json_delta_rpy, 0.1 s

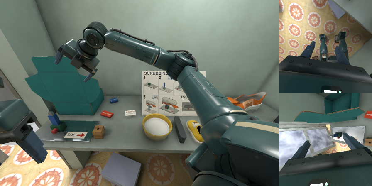R 610 -59 345, 64 43 -64, -27 -65 -71, 110. L 320 85 273, 1 0 -100, -32 -95 0, 66. Base. Head -35 31. Camera 104 -52 483, 70 -49 -51, -57 -82 0

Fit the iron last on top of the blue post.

{"base": {"forward": -1.4, "left": -16.7, "turn_left": -1.2}}
